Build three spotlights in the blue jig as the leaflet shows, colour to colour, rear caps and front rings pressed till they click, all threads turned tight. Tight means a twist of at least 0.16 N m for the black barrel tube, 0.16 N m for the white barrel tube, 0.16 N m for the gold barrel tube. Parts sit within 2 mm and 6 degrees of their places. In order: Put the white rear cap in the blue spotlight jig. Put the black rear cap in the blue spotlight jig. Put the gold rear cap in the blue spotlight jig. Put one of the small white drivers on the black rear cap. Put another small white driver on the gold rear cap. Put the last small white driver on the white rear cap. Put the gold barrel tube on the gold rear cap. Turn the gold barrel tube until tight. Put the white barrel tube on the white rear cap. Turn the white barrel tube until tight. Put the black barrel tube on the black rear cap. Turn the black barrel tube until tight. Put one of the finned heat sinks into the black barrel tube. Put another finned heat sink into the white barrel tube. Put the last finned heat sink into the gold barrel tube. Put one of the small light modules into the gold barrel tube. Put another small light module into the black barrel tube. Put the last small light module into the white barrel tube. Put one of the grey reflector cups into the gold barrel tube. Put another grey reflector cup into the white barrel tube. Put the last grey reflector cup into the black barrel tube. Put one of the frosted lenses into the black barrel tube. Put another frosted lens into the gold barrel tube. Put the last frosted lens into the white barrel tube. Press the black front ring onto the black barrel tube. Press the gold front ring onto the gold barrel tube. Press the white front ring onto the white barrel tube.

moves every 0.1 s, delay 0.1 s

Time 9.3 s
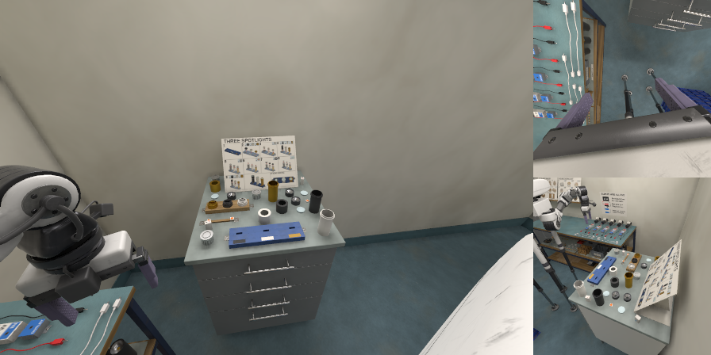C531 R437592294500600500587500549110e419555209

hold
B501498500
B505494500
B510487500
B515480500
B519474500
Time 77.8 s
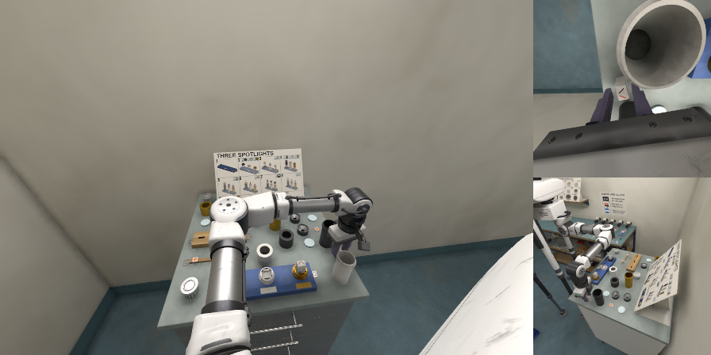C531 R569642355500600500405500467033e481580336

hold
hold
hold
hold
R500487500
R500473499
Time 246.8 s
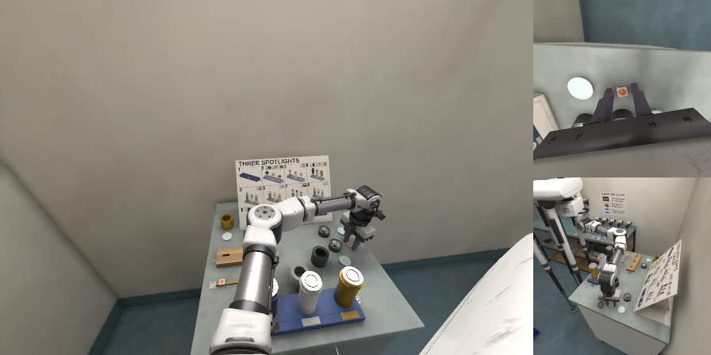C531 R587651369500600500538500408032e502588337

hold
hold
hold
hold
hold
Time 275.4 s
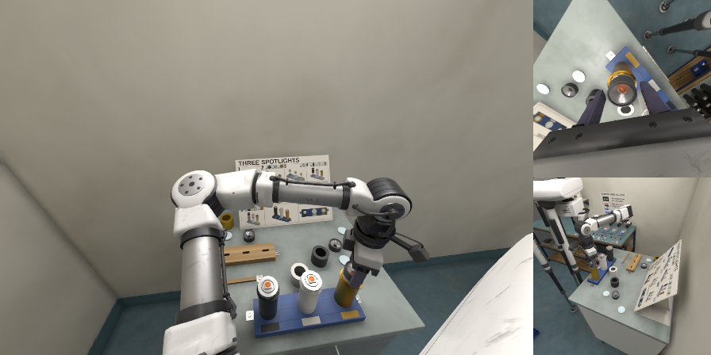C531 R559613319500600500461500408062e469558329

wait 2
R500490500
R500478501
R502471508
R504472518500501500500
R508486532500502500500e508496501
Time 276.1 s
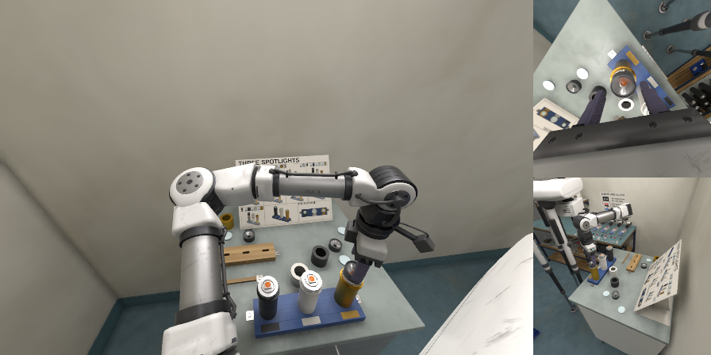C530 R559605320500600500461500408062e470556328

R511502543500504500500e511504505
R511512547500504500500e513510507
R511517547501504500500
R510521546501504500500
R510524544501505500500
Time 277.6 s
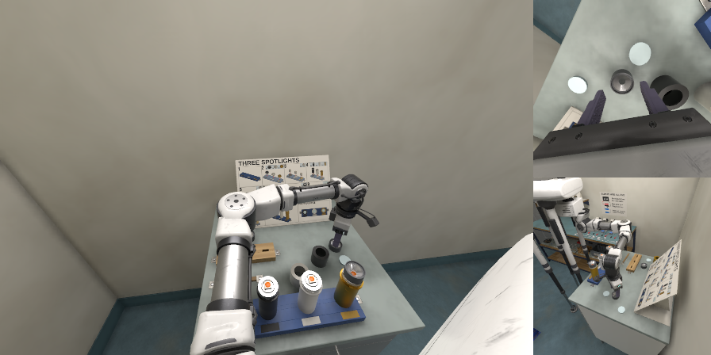C531 R571640367500600500450500414062e486578336

hold
hold
R500506500
R500513500
R500516500
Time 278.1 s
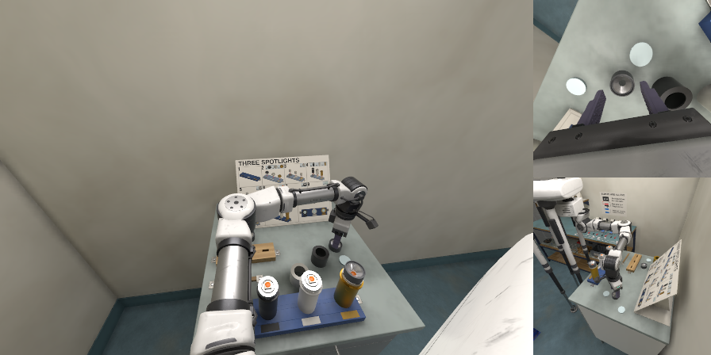C531 R571641367500600500450500414062e486579336

R500516500
R500512500e500502500
R500508501
hold
hold
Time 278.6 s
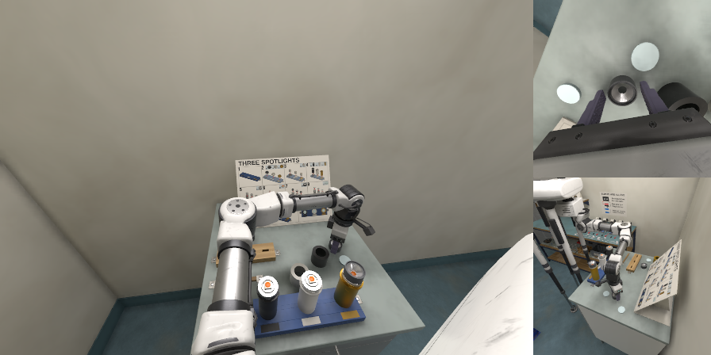C531 R571648367500600500450500414062e486582336

hold
R500500499500500500460
R500500500500500500460
R500500500500500500460
R500500500500500500460
R500500500500500500490
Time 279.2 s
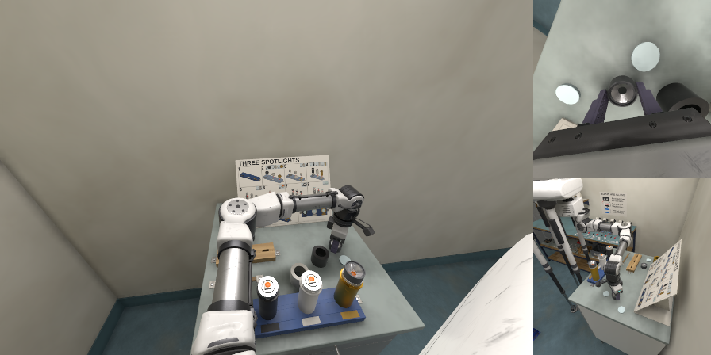C531 R571648367500600500450500414047e486582336

R500500500500500500490
R500500500500500500490
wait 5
R500488499
R498475497
R493465491
R488461484e485478496
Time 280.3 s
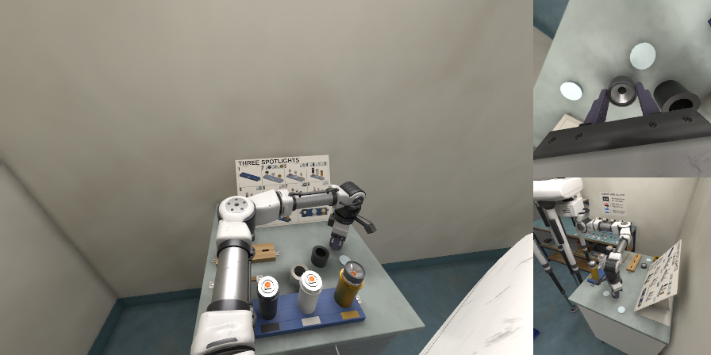C531 R570643366500600500450500414047e485580336

R482462476e478478494
R477466469499501500500e473481492
R474470465e470483490
R473472464e469483488
R472474463e470486487
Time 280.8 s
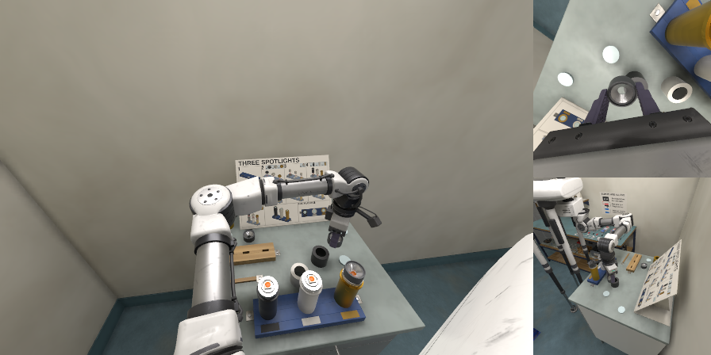C531 R560624352500600501449501414047e472569332

R472475462e469486485
R471475462e470487484
R471476462e471488483
R472477462e472489482
R472479462e473491481
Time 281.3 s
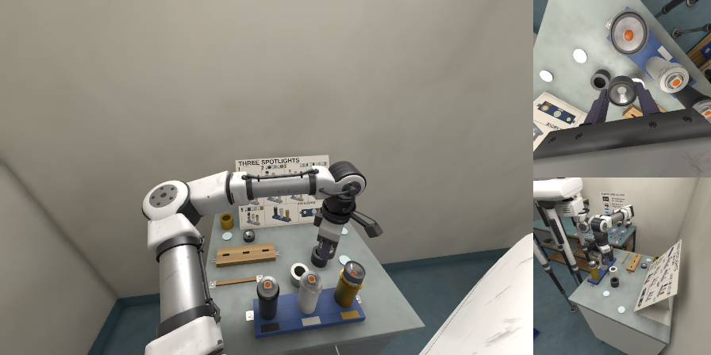C531 R544610332500600501449501414047e455561324

R475488465e476496483
R478499471e479502486
R486510482e486506492
R494516492e493509498
R499512498e498505500
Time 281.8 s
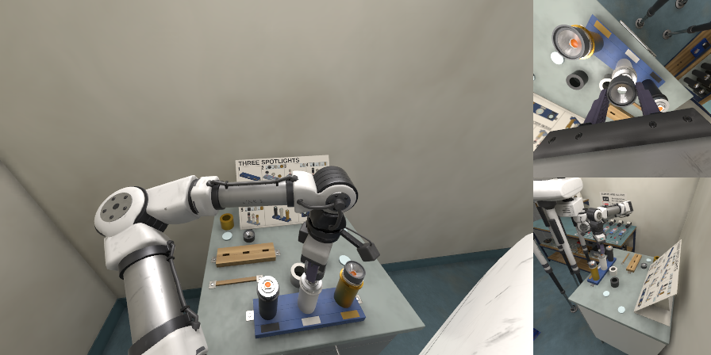C530 R532606316500600501449501414047e443560316

hold
R500500500
hold
R500501500
R500503500
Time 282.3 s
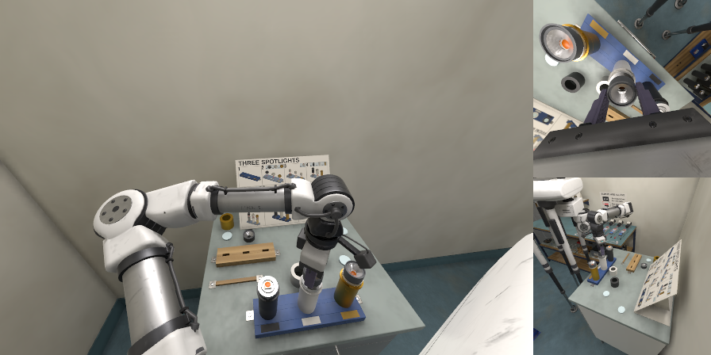C531 R532609315500600500449500414047e442561315

R500505500
R500505500
R500506500
R500506501
R500505501
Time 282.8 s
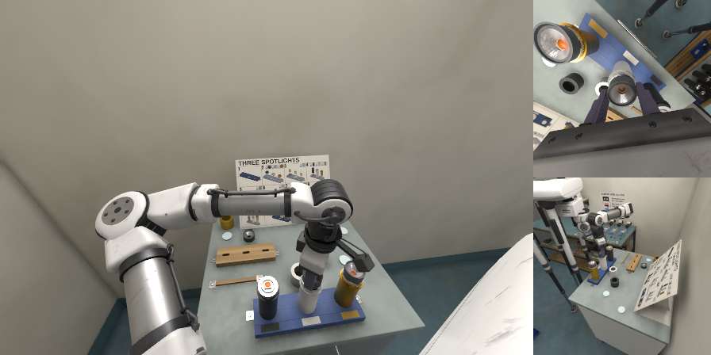C531 R532612315500600500449500414047e442562316

R500503500
hold
hold
R500501500500500500515
hold
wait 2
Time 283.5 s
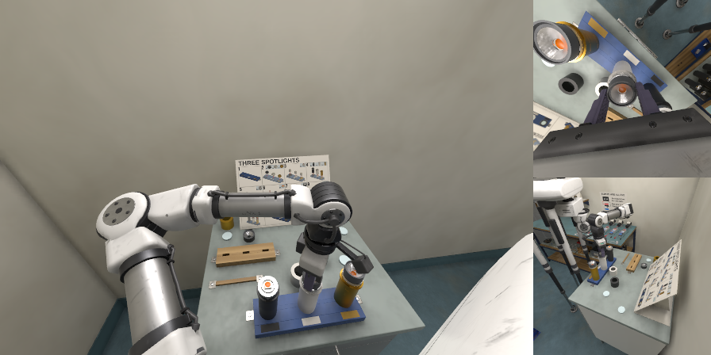C531 R532613316500600500449500414054e442563316

hold
hold
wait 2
R500487499
R499474501
R494469509500496500500
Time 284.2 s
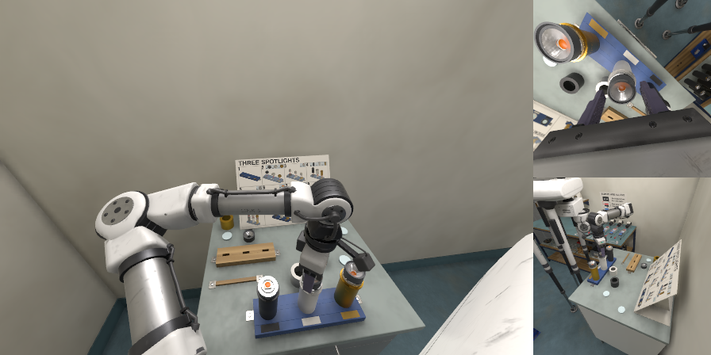C531 R532609315500600500449500414062e442562316

R487472519500489500500e491487488
R478489530500480500500e484493484
R472508538500473500500e481503484
R471520541500468500500e482506485
R472524541500465500500e485504487
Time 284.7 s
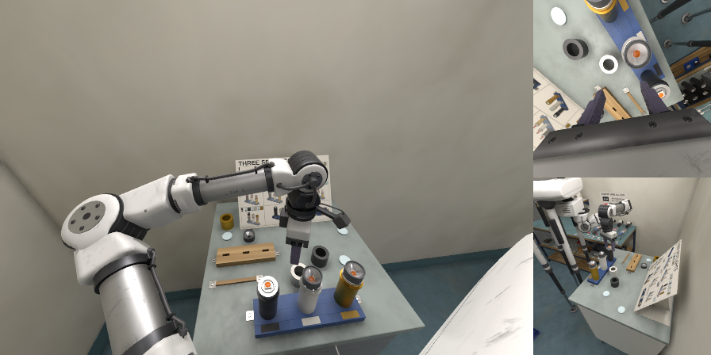C531 R522603330500600500481500402062e436559310

R472525539500463500500e488504489
R473526538500462500500e491505492
R473526538501461500500e494505495
R473525538501461501500e496505498
R473525538501462500500e498507500
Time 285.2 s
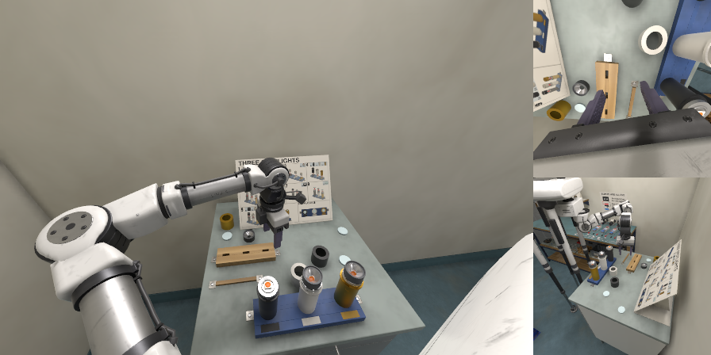C531 R507617351500600500550500413062e430562304

R473526538501464500500e499509502
R473526539500466500500e501510505
R474526538500470500500e503510507
R477524533501476500500
R481522527501482500500
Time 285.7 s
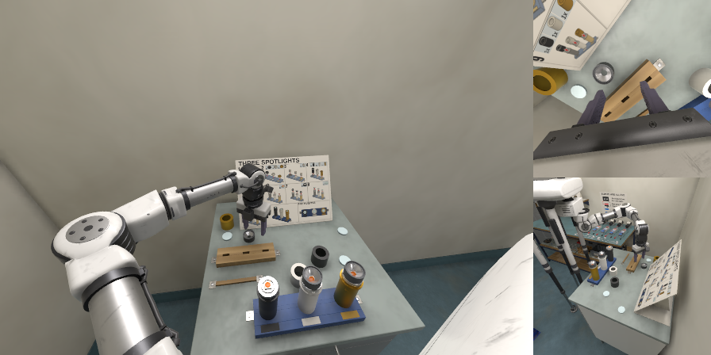C531 R492632372500600499591499459062e430567306

R487520519501489501500
R492518511501495501500
R497511505501498500500
hold
hold
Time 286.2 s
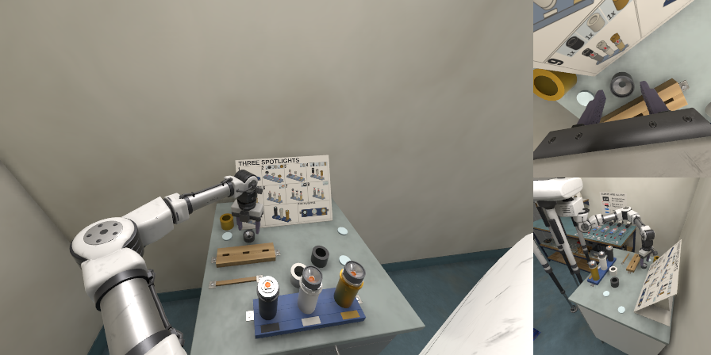C531 R487640379500600500596500474062e431573309

hold
hold
R499506499
R498513498
R499516498e499505500
R500515499e500505501
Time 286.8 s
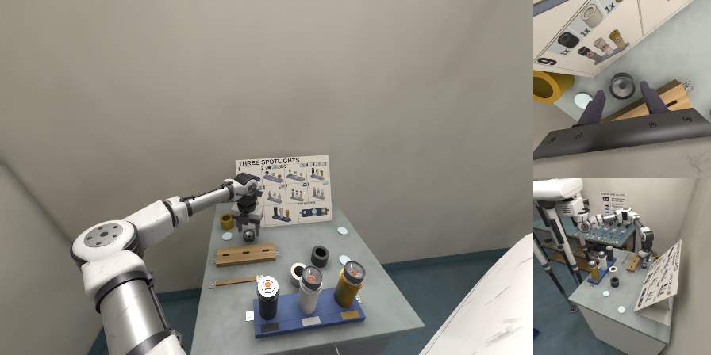C531 R487644378500600500596500473062e430575308

R500512500e501505502
R500509500e501502501
Re500501500
hold
hold
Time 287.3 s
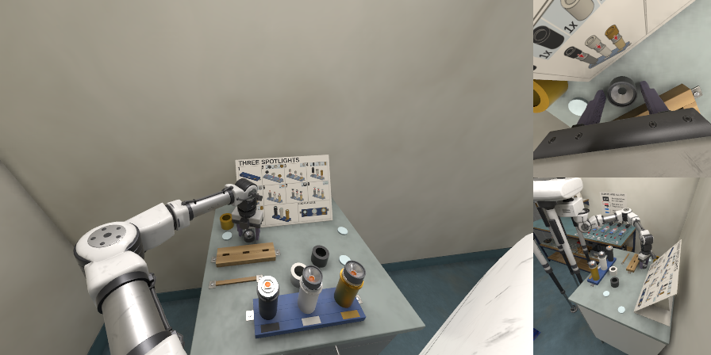C531 R487648378500600500596500473062e430576309

hold
R500501500500500500460
R500500500500500500460
R500500500500500500460
R500500500500500500460
R500500500500500500460
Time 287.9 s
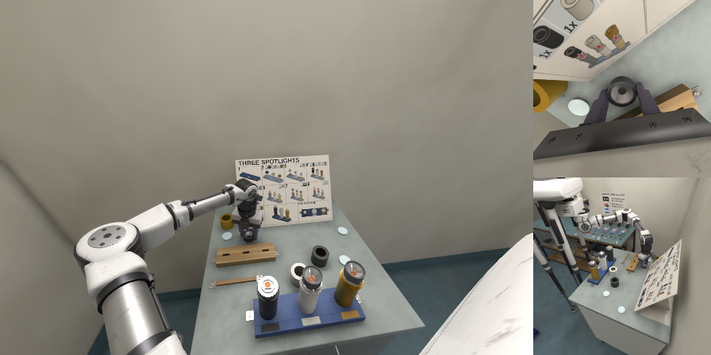C531 R487648378500600500596500473047e430576309

R500500500500500500490
R500500500500500500490
R500500500500500500490
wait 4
R500487499
R501474496
R504466486
R507463475e493478487
R510465465e491474482
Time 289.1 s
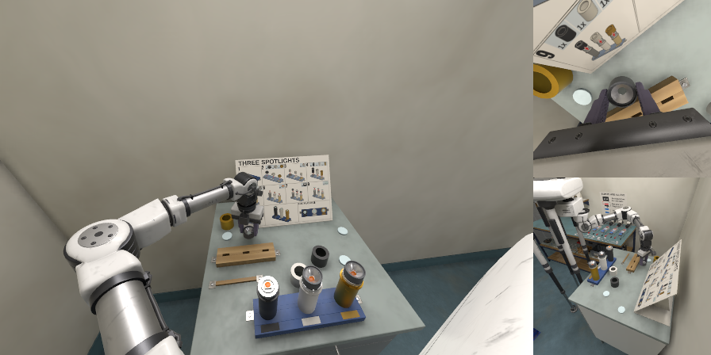C531 R488637374500600501596500474047e428569305

R512469458
R513472455
R513473454e491481479
R513474453e492481479
R513474452e494483480
